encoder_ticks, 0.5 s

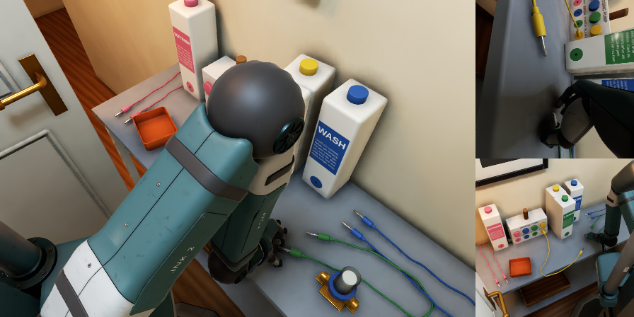R joints -26 49 145 -65 -50, 413 155 2, 53 -26 -81, 44 90 0, 17, tips 17 25 106, 17 69 108, 7 43 74. Torso joints 705. Base. Camera 234 -94 760, 16 58 -80, 96 -27 -1
1750,2609,3702,1314,1474,17,17,25,106,17,69,108,7,43,74,705,0,0,2048

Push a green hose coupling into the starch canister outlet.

1772,2458,3682,1568,1612,22,16,21,106,16,73,108,7,43,74,705,0,0,2048
